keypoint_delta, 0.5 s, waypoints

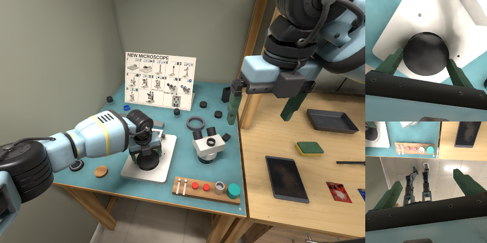R 161 236 266, 0 100 0, 100 0 10, 110. L -148 600 415, -2 100 3, 94 1 35, 92. Base. Head -6 43. Camera 652, 0 69 73, 100 0 0

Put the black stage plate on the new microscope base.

R500500500 L499522501494500496507500503 B500500500
